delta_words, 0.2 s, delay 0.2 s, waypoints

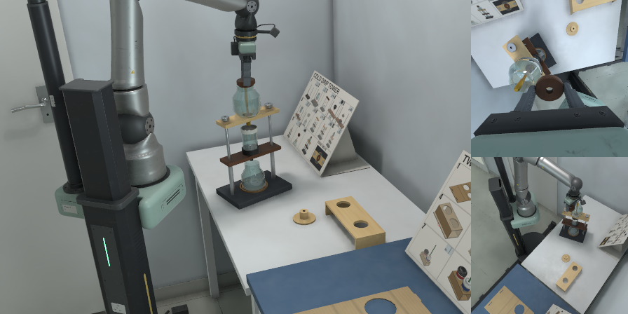R -15 525 1728, -9 100 -1, 9 0 -100, 57. Base. Camera 954, -4 41 91, 100 9 0

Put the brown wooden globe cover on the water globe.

R left 5 up 50 away 60 tipaway 0 close 12 B500500500
